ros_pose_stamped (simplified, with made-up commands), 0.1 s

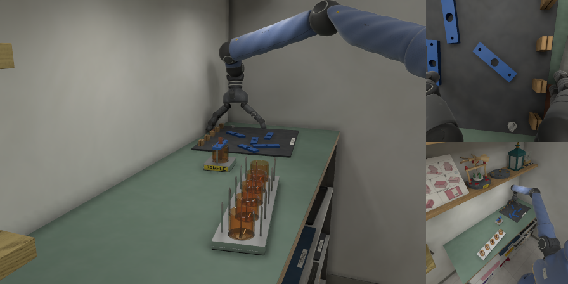R 185 -1133 24, 12 24 -96, 71 -70 -9, 152, tips 0 -119 157, 15 118 161, -15 118 160. Base. Camera 1081 323 415, -46 -85 -25, -88 47 0
pose: {position: {x: 0.1849, y: -1.1334, z: 0.0238}, orientation: {x: -0.917, y: -0.375, z: -0.100, w: 0.089}}
gripper: {position: 0.1523}
thumb: {thumb_x: 0.0000, thumb_y: -0.1188, thumb_z: 0.1567}
index: {index_x: 0.0152, index_y: 0.1176, index_z: 0.1605}
middle: {middle_x: -0.0152, middle_y: 0.1185, middle_z: 0.1604}
base: {forward: 0.0000, left: 0.0000, turn_left: 0.000}

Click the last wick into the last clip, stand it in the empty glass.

pose: {position: {x: 0.1845, y: -1.1330, z: 0.0212}, orientation: {x: -0.917, y: -0.375, z: -0.099, w: 0.088}}
thumb: {thumb_x: 0.0000, thumb_y: -0.1181, thumb_z: 0.1569}
index: {index_x: 0.0152, index_y: 0.1182, index_z: 0.1600}
middle: {middle_x: -0.0152, middle_y: 0.1183, middle_z: 0.1604}
